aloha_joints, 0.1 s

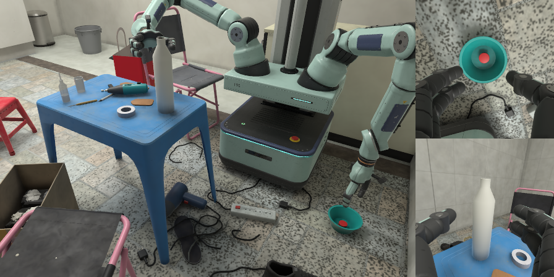R joints 95 48 78 116 33 45 -48, 582 -326 714, 64 77 1, 77 -64 0, 96, tips 0 -60 176, 15 58 178, -15 58 178. L joints 25 57 -23 126 -10 -15 145, 333 437 176, 0 0 -100, 96 -28 0, 71, tips 0 48 176, 15 -46 178, -15 -46 178. Torso joints 78. Camera 1383 370 1011, -72 -43 -54, -52 86 2
[0.439, 0.990, -0.402, 2.193, -0.176, -0.257, 2.526, 0.47, 0.000, 0.048, 0.176, 0.015, -0.046, 0.178, -0.015, -0.046, 0.178, 1.650, 0.834, 1.368, 2.026, 0.573, 0.790, -0.829, 0.63, 0.000, -0.060, 0.176, 0.015, 0.058, 0.178, -0.015, 0.058, 0.178, 0.078]

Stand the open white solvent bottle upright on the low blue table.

done
